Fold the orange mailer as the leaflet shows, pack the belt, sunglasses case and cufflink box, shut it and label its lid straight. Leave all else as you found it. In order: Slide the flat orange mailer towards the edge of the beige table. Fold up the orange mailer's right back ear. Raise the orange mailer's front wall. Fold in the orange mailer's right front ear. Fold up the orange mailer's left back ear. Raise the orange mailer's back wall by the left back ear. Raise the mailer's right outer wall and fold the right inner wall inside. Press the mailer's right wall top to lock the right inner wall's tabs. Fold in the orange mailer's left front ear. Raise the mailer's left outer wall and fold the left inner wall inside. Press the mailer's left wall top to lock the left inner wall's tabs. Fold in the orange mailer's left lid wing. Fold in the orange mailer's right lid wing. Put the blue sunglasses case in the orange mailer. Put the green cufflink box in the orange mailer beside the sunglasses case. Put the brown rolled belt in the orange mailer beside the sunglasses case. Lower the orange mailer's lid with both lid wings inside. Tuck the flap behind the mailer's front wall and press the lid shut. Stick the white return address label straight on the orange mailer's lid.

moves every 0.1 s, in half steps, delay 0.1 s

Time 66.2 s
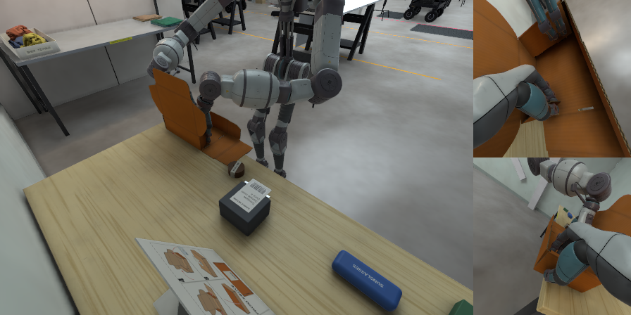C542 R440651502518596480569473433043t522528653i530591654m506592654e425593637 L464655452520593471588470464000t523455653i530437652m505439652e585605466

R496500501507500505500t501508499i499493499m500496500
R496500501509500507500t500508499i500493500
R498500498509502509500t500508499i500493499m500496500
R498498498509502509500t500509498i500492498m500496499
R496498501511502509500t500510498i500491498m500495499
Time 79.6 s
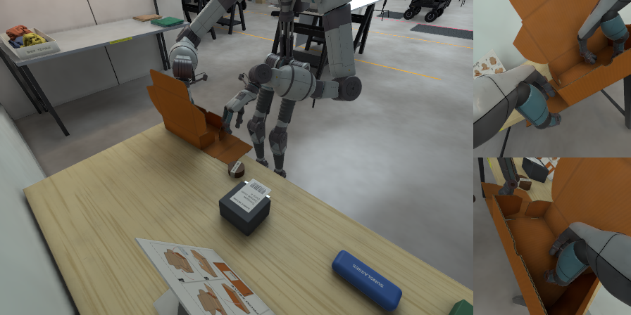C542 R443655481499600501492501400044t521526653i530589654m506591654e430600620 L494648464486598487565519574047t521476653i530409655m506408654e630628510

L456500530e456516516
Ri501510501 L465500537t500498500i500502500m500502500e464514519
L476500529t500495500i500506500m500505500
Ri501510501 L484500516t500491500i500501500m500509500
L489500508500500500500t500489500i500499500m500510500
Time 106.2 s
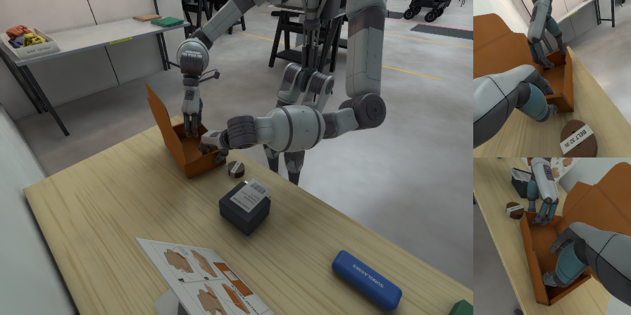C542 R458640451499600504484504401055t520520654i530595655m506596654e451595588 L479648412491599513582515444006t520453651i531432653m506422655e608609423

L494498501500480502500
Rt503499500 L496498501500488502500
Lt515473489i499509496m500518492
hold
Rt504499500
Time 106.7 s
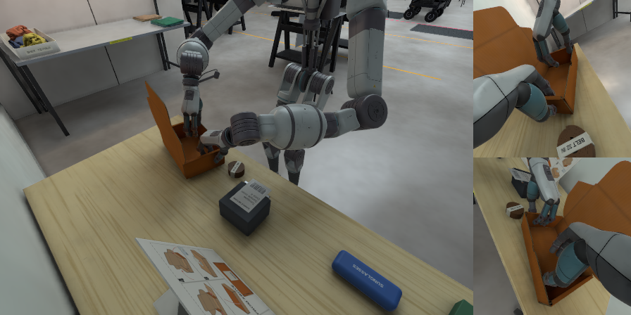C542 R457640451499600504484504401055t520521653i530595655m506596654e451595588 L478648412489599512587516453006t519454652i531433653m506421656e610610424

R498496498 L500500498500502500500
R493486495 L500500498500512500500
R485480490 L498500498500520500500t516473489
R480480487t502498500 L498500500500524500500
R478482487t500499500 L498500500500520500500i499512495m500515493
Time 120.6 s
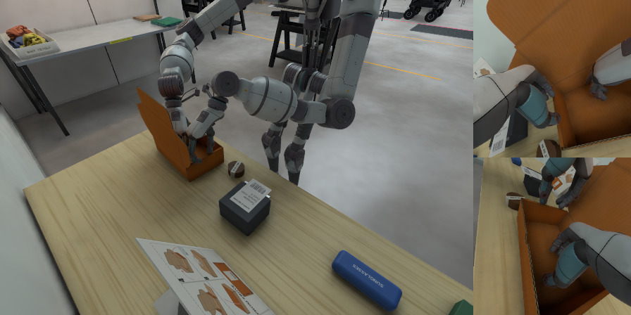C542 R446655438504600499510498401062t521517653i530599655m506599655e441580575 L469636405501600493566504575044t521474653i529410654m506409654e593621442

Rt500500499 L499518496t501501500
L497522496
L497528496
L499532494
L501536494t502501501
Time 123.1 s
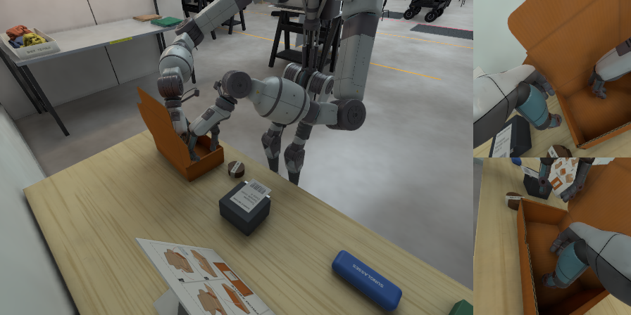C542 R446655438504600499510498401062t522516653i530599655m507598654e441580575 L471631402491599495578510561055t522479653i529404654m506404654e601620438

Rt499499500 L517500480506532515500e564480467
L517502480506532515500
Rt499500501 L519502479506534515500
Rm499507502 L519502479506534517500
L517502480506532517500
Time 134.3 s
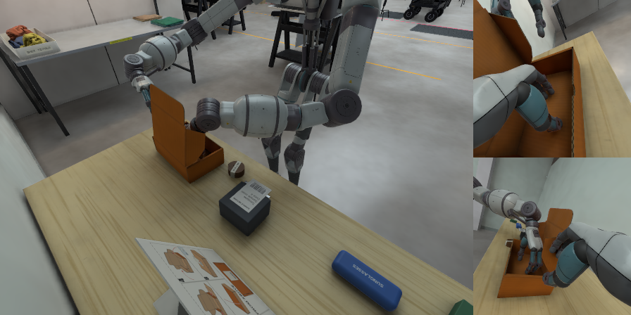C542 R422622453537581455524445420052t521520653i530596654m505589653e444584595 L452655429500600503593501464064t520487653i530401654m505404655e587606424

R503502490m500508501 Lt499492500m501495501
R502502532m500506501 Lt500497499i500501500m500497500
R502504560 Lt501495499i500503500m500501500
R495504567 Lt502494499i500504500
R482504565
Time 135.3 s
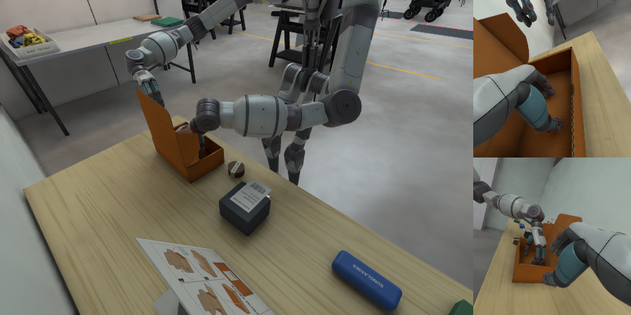C542 R419622469537581456525445420057t521520653i530596654m506597655e445582608 L452656429500600503593501464063t520487653i530404654m506403654e586605424

Li500498501
Lm500498501
R496504499 Li500498500
R496506499
R498508498 Lt501498500
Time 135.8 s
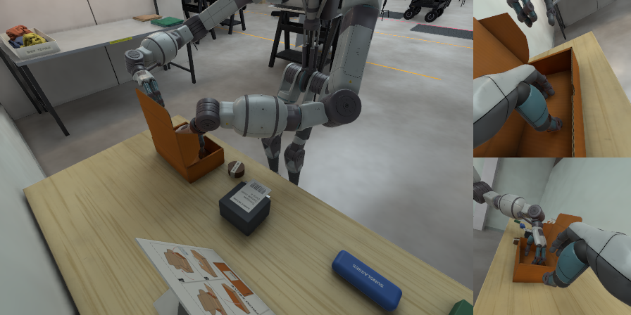C542 R419622469537582456525445420056t521520653i530596654m506597655e445582608 L452656429501600503593501464063t520487653i530403655m506403654e586605424

Lt501497500i500499500
Lt501494500i500501500m500499501
Li500502500
hold
L503520504i500501500
L503498504t501495500i500499500
L502468502t501497500i500497500m500497500
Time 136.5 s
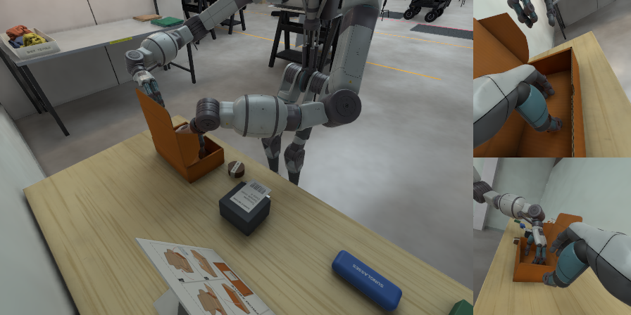C542 R419623469537582456525445420056t521520653i530596654m506597655e445582608 L452656429500600503593501464063t520487653i530403654m505403654e586605424

R498500500 L500428500t501501500i500496500m500497500
L512408496500498502500
L551432487498488498500t501505500i500495500m500495500
L585456475496482499500t500506500i500494500m500494500
L598464467496478499500
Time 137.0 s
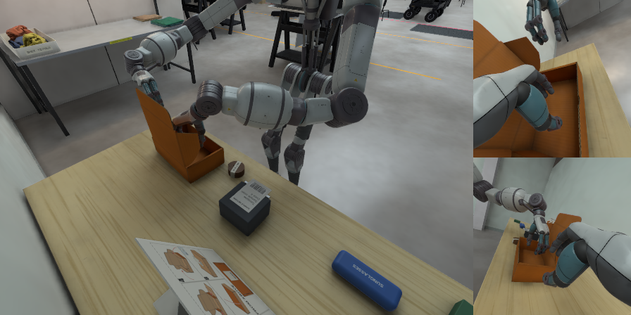C542 R418623469537582456525445420056t521520653i530596654m506597655e445582608 L456639428499600502594501467065t521485653i530399654m505399654e591602419

L598464465496478497500
L596468461496478497500
L593472453496478497500
L590480446496480497500
L586486434496480497500
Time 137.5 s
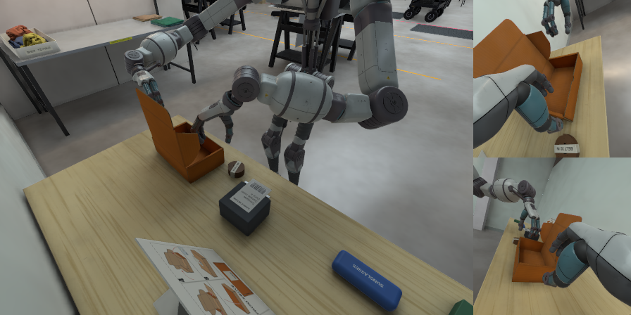C542 R418623469537582456525445420056t521520653i530596654m506597655e445582608 L482629417500600497599500487075t521490653i530394654m505394654e618598412

L581492425496478497500
L576496421494478497500
L572500420494478497500
L568502418494478499500
L568504416494480499500
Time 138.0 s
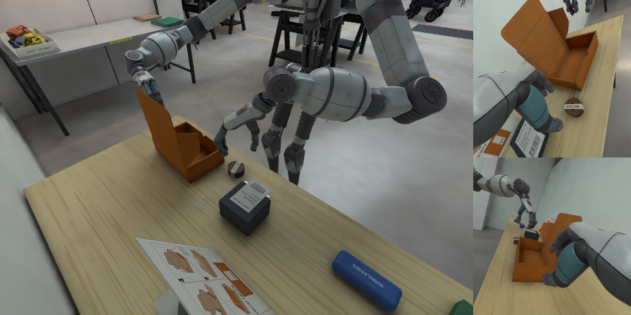C542 R418623469537582456525445420056t521520653i530596654m506597655e445582608 L504626397503600492600498507075t521490653i530394654m505394654e639590409

L570504416494480497500
L569500414494478497500
L570500416494478499500
L570502416494478499500
L570502416494478497500
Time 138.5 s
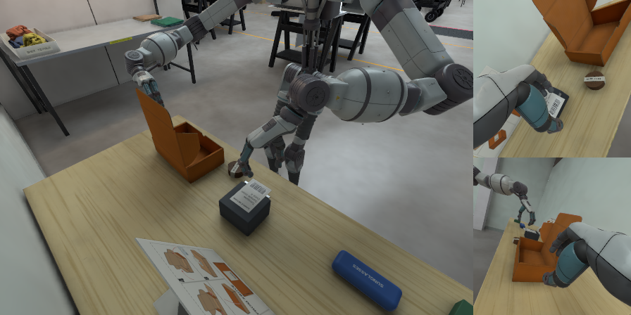C542 R418623469537582456525445420056t521520653i530596654m506597655e445582608 L522625374506599487596498527075t521490653i530394654m505394654e655581409

L570502416494478497500
L568502416494478499500
L568500416494478499500
L570500416494478497500
L570500416494480497500
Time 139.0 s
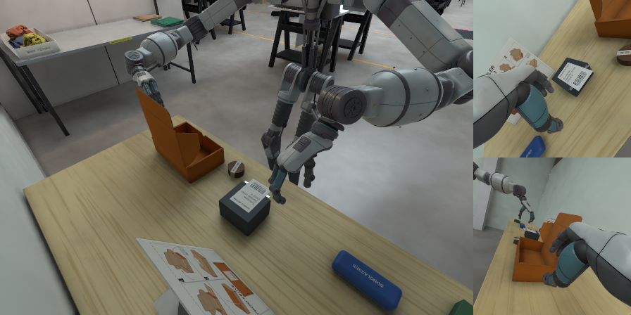C542 R418623469537582456525445420056t521520653i530596654m506597655e445582608 L541625351510598484589498546075t521490653i530394654m505394654e667572409

L570502416494480497500
L567500414492478499500
L568500416492478499500
L570500416494478497500
L568500416494480497500
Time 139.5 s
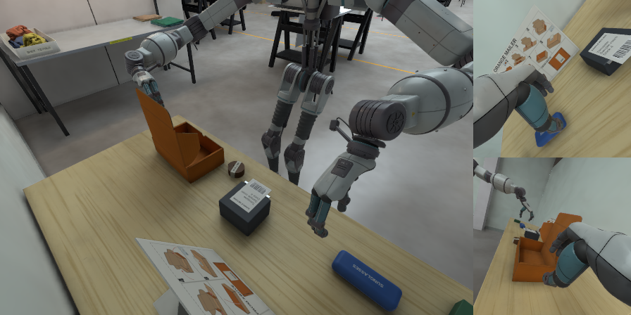C542 R418623469537582456525445420056t521520653i530596654m506597655e445582608 L559625328515597481578501563075t521490653i530394654m505394654e672565409

R500502500 L568506416494484499500e506484497
L564520421496490499500
L550546439
L531564462
L514544484
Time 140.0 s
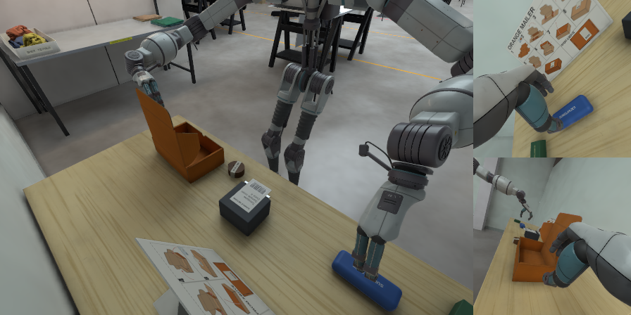C542 R418623469537582456525445420056t521520653i530596654m506597655e445582608 L577629307518596480570502572075t521490653i530394654m505394654e673564408

L503512496
hold
hold
hold
hold
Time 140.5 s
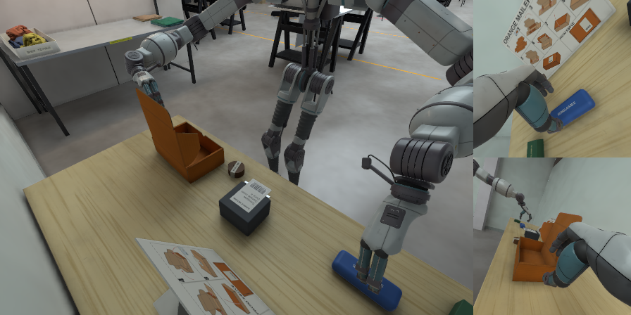C542 R418623469537582456525445420056t521520653i530596654m506597655e445582608 L579634305519596479570502572075t521490653i530394654m505394654e672566409

L500500502
hold
hold
hold
hold
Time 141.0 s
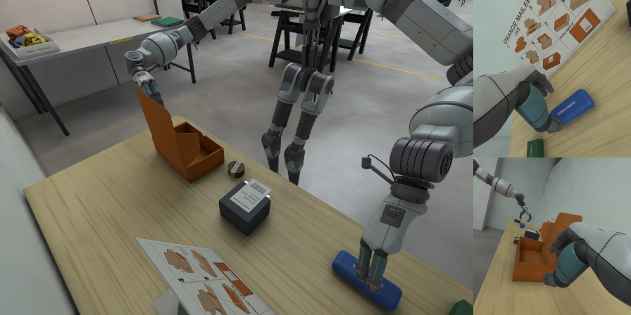C542 R418623469537582456525445420056t521520653i530596654m506597655e445582608 L579634305519596479570502572075t521490653i530394654m505394654e672566409

L498540500t500502500i500499500m500499500
L498576500500498500500i500498500m500498500
L498586502
L498564500
L500544502
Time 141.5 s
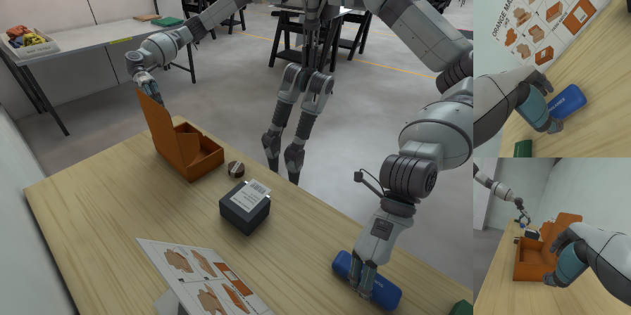C542 R418623469537582456525445420056t521520653i530596654m506597655e445582608 L578648305519596480569502572078t521491653i530393654m505392654e669573411

L500528502
L500512500
hold
hold
Lt500497500i500503500m501502500
Lt500494500i500506500m501505500
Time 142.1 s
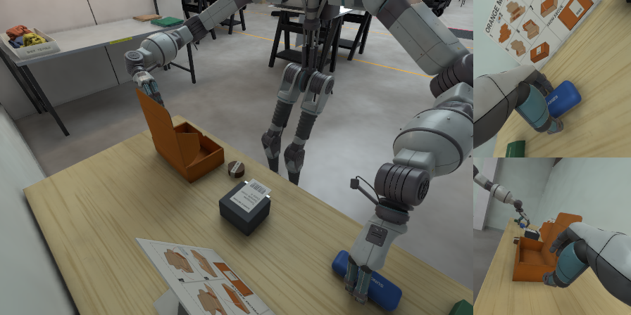C542 R418623469537582456525445420056t521520653i530596654m506597655e445582608 L578653305519596479569502572079t521491653i530392654m505392654e667576412

hold
Lt500495500i500506500m500505500
Lt500496500i500505500m500505500
Lt500496500i500505500m500505500
Lt500496500i500505500m500505500
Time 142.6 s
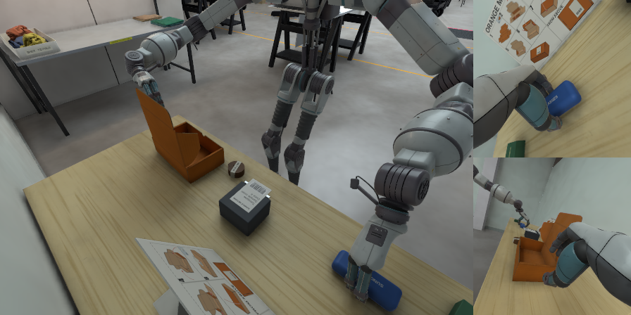C542 R418623469537582456525445420056t521520653i530596654m506597655e445582608 L578653305519596479569502572063t521484653i530401654m506399654e667576412

Lt500496500i500505500m500505500
Lt500496500i500505500m500505500
Lt500501500i500499500m500505500
Lt500497500i500501500m499500500
Lt501491499i500504499m500501499
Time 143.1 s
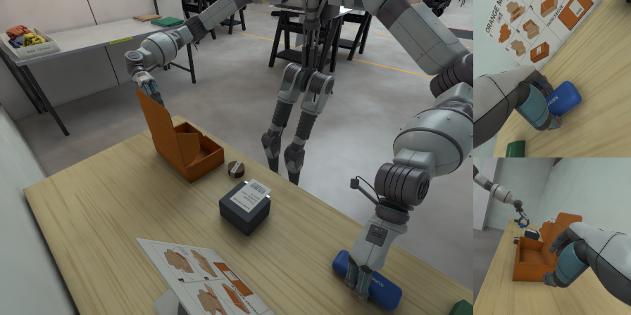C542 R418623469537582456525445420056t521520653i530596654m506597655e445582608 L578653305519596479569502572058t521483653i530404655m506405655e667576412

Lt501485498i500509499m500502499
Lt501485498m500504499
Li500510499m500505499
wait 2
Lt500486499
hold
L502498500
hold
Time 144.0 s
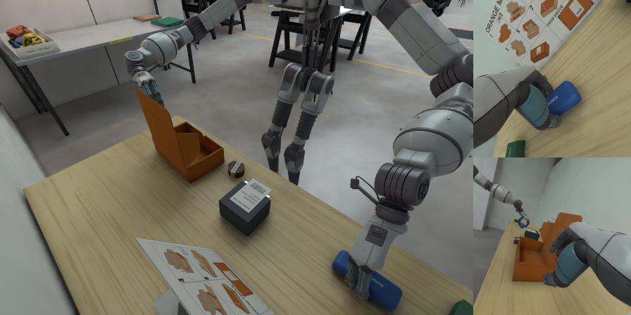C542 R418623469537582456525445420056t521520653i530596654m506597655e445582608 L578653305519596479569502572055t521481653i530405654m506404654e667576412

hold
hold
L500480502
L500456502500502500500
L500424500500512500500
L499406504500522502500
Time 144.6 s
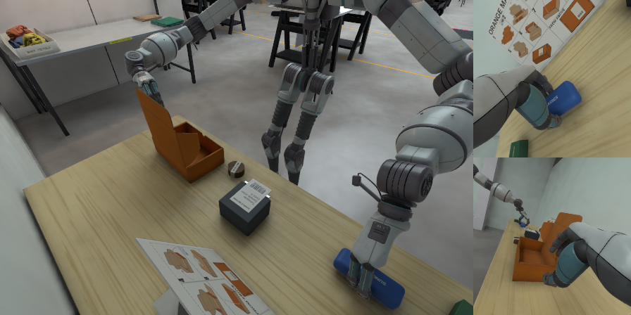C542 R418623469537582456525445420056t521520653i530596654m506597655e445582608 L578648305519596479570502572055t521481653i530406654m506404654e669574411

L484400518500528502500
L467416541502530500500
L450446563502530500500
L438472579502528502500
L433490586502528502500
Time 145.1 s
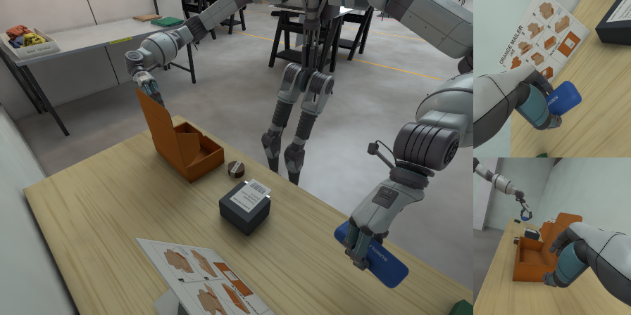C542 R419623469537582456525445420056t521520653i530596654m506597655e445582608 L572627313513596475585502553055t521481653i530406654m506404654e676558408

L431494586502528502500
L431498586502528502500
L431500586502530502500
L431502586502530502500
L431500586502528502500
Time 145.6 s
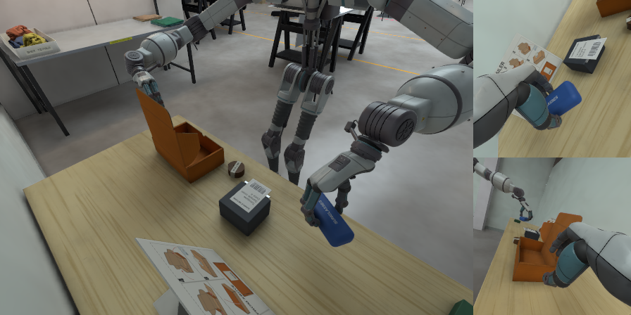C542 R418623469537582456525445420056t521520653i530596654m506597655e445582608 L554626336506596473596502529055t521481653i530406654m506404654e675560409

L431500586502528500500
L433498586502530500500
L433500586502530502500
L432500584502528502500
L430500584502528502500
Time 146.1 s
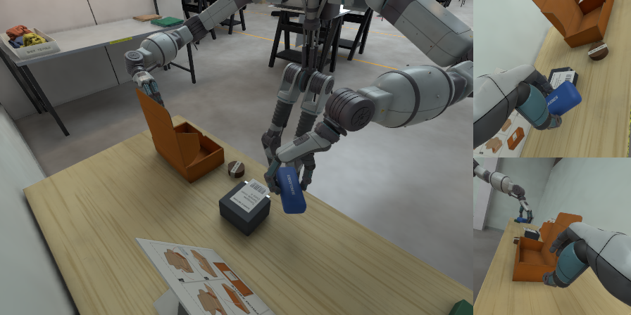C542 R418623469537582456525445420056t521520653i530596654m506597655e445582608 L535626359499596473600502502055t521481653i530406654m506404654e669567408

L432498584502528500500
L433500586502528500500t502485498
L432500584502528502500
L432500584502528502500
L432498584502528502500
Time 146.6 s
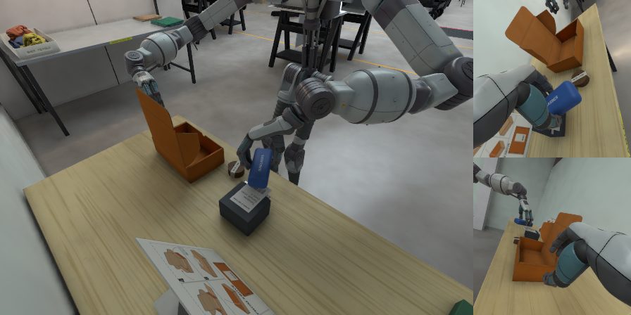C542 R418623469537582456525445420056t521520653i530596654m506597655e445582608 L517626382492597476597502477055t521480653i530405654m506404654e656578407

L432498584502530500500
L432500584502530500500
L430500582502528502500
L428500580502528502500
L423500575500528500500
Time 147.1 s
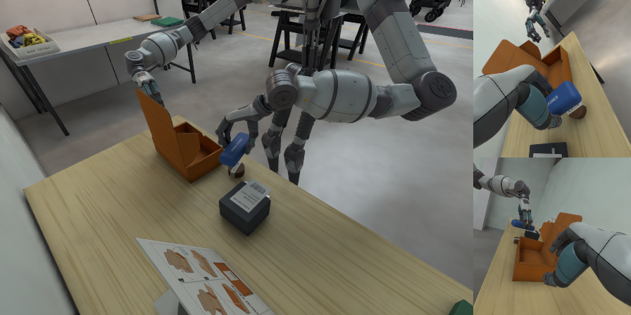C542 R418623469537582456525446420056t521520653i530596654m506597655e445582608 L498626405485597480587503451055t522480653i530405655m506404654e638587407

L416500570500528500500
L411502560502528500500
L406502553502526502500
L401504545500520502500
L400508539500512500500
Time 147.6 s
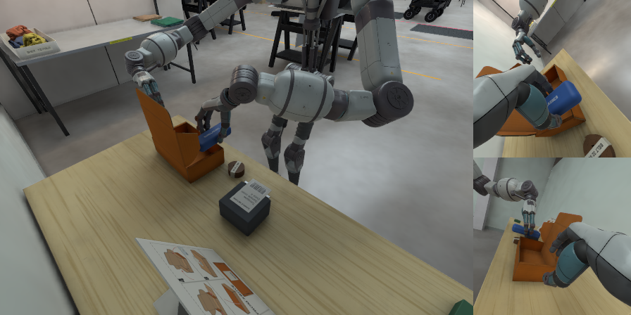C542 R418623469537582456525446420056t521520653i530596654m506597655e445582608 L475627423480597485572504431055t522480653i530405655m506404654e612594409

L405520527
L415530515
L448524507500500502500
hold
hold
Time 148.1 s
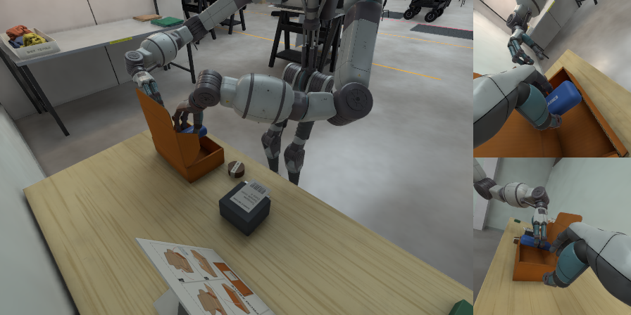C542 R418624469538582456525445420056t521520653i530596654m506597655e445582608 L452632430480597487568504426055t522480653i530405655m506404654e588596415

hold
hold
hold
L497510492t500486498i499510499
L494520487
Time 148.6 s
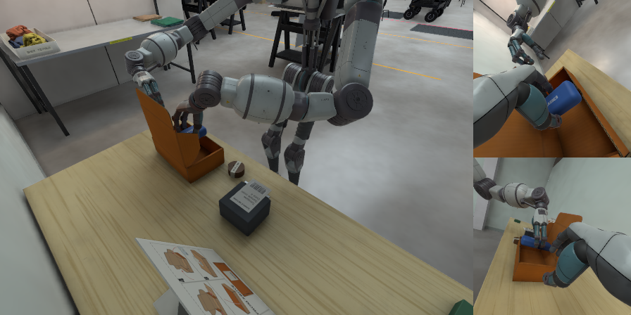C542 R418623469537582456525445420056t521520653i530596654m506597655e445582608 L453632429479597487568504427055t522480653i530405655m506404654e589596415

L497534490
L499542496
L500548500
L500546500
L500546500
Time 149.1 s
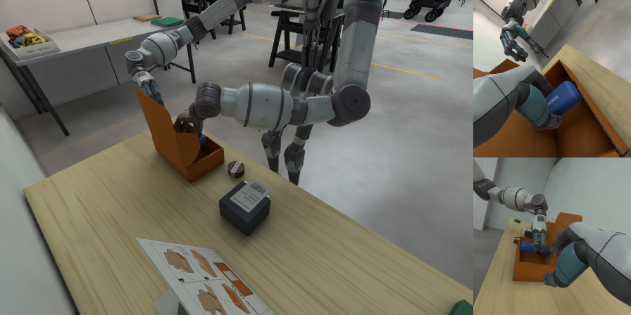C542 R418623469537582456525445420056t521520653i530596654m506597655e445582608 L452642427480597487568504427055t521480653i529405655m506404654e588599417

L500544500
L500528502
hold
hold
hold
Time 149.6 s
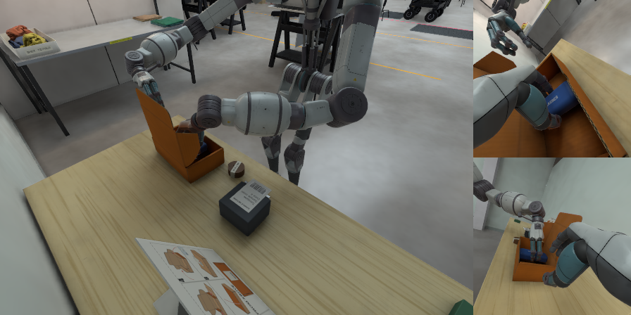C542 R418623469537582456525445420056t521520653i530596654m506597655e445582608 L452650427479597487568504427055t521480653i529405655m506404654e589602419

L498512500
L496522499t500489499i500507499m501504500
Lt500496500i500503500m500501500
L498504498t500501500i500499500m500499500
hold
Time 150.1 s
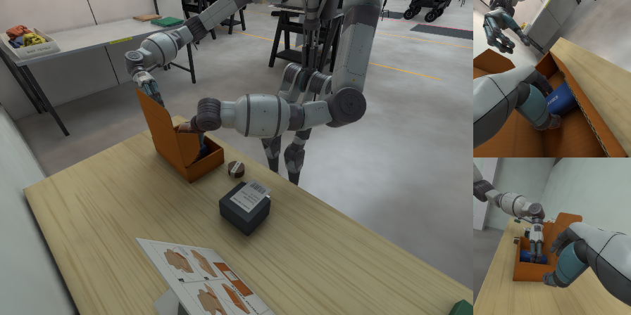C542 R418623469537582456525445420056t521520653i530596654m506597655e445582608 L451653427479597486568504427056t521481653i529405655m506404654e588602420

Lt500501500i500499500m500499500
L500500500t500501500i500499500m500499500
Lt500503500i500497500m500497500
Lt500506500i500494500m500494500
Lt501504500m500496500
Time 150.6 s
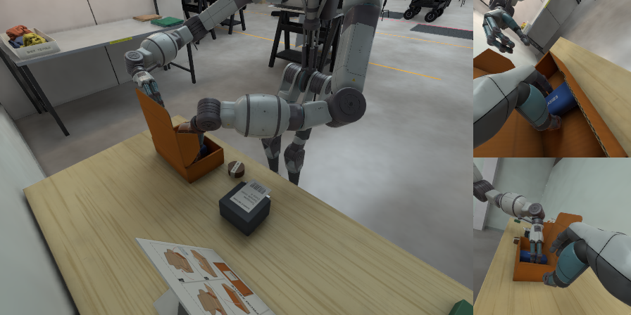C542 R418623469537582456525445420056t521520653i530596654m506597655e445582608 L451653427479597486568504427062t521484653i529402655m506401654e588602420

Lt501502500i500497500
hold
Lt500499500
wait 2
L500464500
L500428500
L498406498
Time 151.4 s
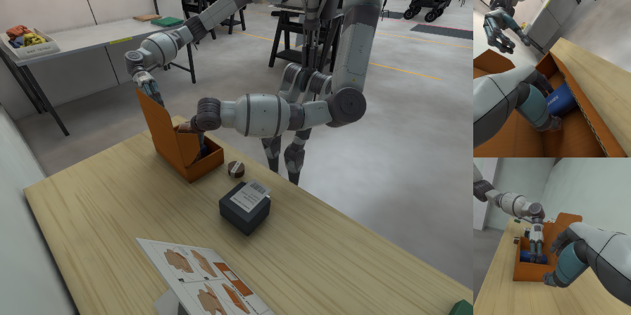C542 R418623469538582456525445420056t521520653i530596654m506597655e445582608 L451651427480597487568504427068t521486653i530398655m506398654e588602420

L506416499t500502500i500498500m500498500
L529442494t500506500i500495500m500494500
L555470487t500509500i500491500m500491500
L570488481t500511500i500490500m500489500
L572486480500498500500t500511500i500489500m500489500
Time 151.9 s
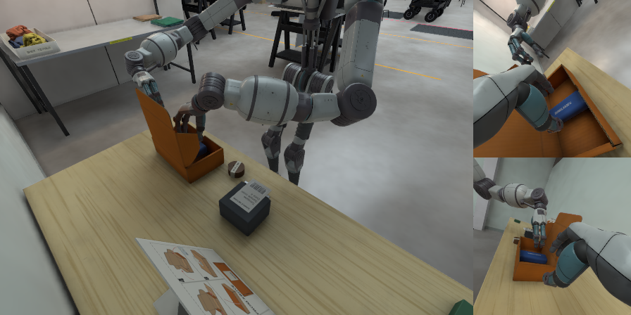C542 R418623469538582456525445420056t521520653i530596654m506597655e445582608 L457632426479597486568504427077t521491653i530393655m506393654e593596414

L572486482502490500500t500509500i500492500m500492500
L570488483502482498500e579490484
L568488479504472497500
L565488473504466499500
L565490469504464499500
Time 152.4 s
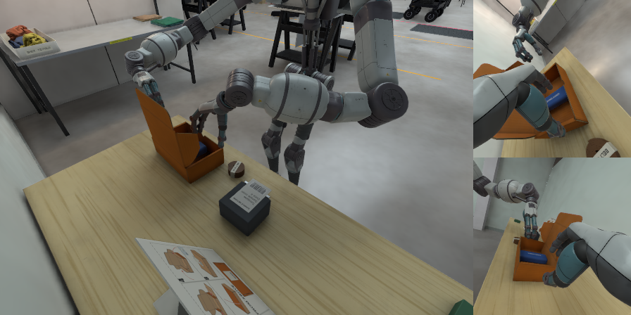C542 R418623469538582456525445420056t521520653i530596654m506597655e445582608 L476629421482597485577504436101t521503653i530382655m506382654e614595409

L564492467504462497500
L562494464502462498500
L559496460502462500500
L555496456502462500500
L554498452504462497500
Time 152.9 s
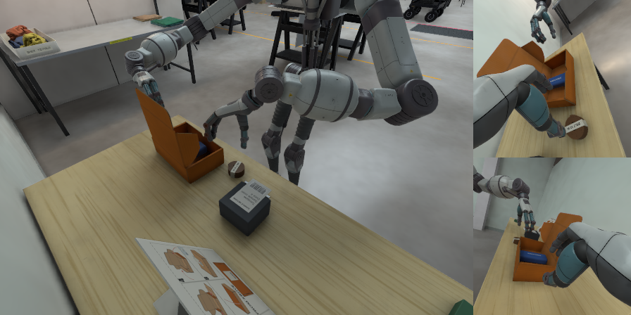C542 R418623469537582456525445420056t521520653i530596654m506597655e445582608 L493626411488598482594506467101t521503653i530382655m506382654e634592410

L554500448504464497500
L552500449502464498500
L550500449502462498500
L550500449502462498500
L551500447502462500500
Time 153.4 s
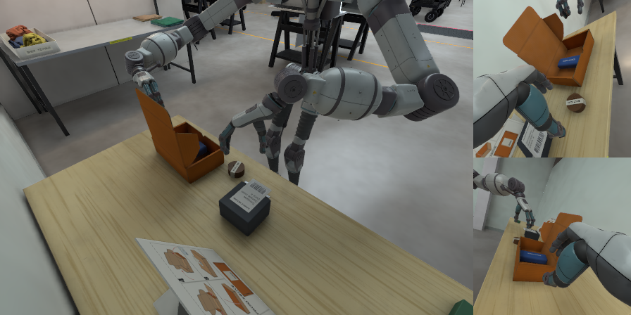C542 R418623469537582456525445420056t521520653i530596654m506597655e445582608 L508626398496598483600505502101t521503653i530382655m506382654e648589411

L551500447502462498500
L552500449502464498500
L550500449502464498500
L551500447502462498500
L549500447502462498500
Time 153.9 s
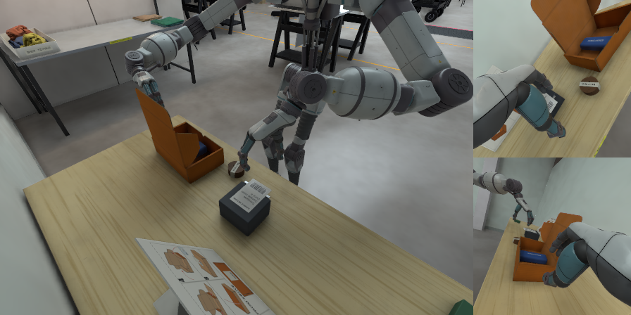C542 R418623469537582456525445420056t521520653i530596654m506597655e445582608 L522626384502599485593504536101t521503653i530382655m506382654e658587414

L550500449502468498500
L552500449500476498500
L553500446
L554502448500496500500
L552500449
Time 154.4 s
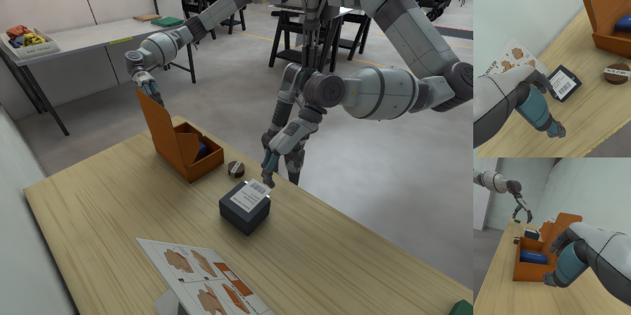C542 R418623469538582456525445420056t521520653i530596654m506597655e445582608 L536626370506599487581502558101t521503653i530382655m506382654e666582415

L552500449
L553500446
L553498446
L552500449
L552500449
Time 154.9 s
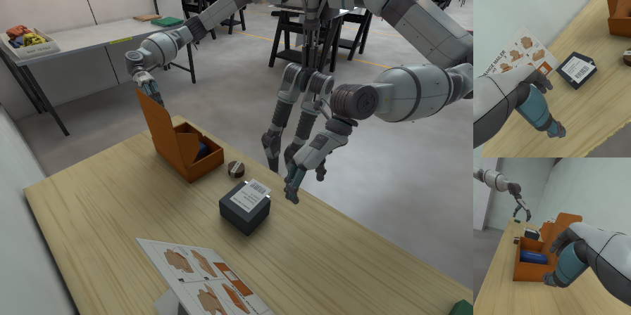C542 R418623469537582456525445420056t521520653i530596654m506597655e445582608 L550625355506599488581502558101t521503653i530382655m506382654e677570414

L554500448
L554500448
L552500449
L552500449
L553500446
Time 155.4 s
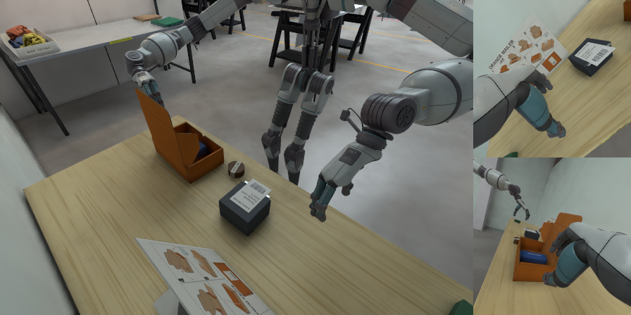C542 R418623469537582456525445420056t521520653i530596654m506597655e445582608 L564625342506599488581502558101t521503653i530382655m506382654e684558414

L553500446
L554500448
L552500449
L552500449
L548498451
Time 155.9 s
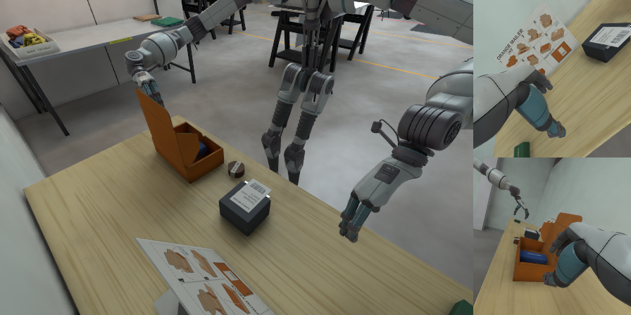C542 R418623469537582456525445420056t521520653i530596654m506597655e445582608 L578625327506599488581502558101t521503653i530382655m506382654e687548413

L530500470
L511500490
hold
hold
L521500479
